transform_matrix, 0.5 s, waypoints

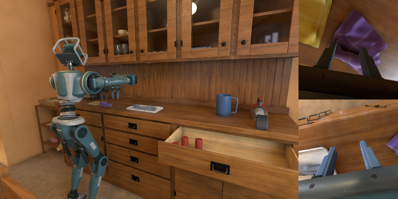R 371 -151 309, 0 0 -100, -5 100 0, 48. L 485 123 267, 1 -3 -100, 23 -97 3, 48. Base. Camera -829 -1259 599, 84 50 -20, 51 -86 -3
right matrix: -0.999 -0.047 0.005 0.371 -0.047 0.999 0.000 -0.151 -0.005 0.000 -1.000 0.309; gripper: 0.048
left matrix: 0.973 0.230 0.010 0.485 0.230 -0.973 -0.030 0.123 0.003 0.032 -0.999 0.267; gripper: 0.048
base: 0.000 0.000 0.000

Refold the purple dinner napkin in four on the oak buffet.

right matrix: -0.989 -0.145 0.005 0.366 -0.145 0.989 0.000 -0.158 -0.005 0.000 -1.000 0.308
left matrix: 0.658 0.753 0.009 0.493 0.753 -0.658 -0.003 0.085 0.004 0.009 -1.000 0.279
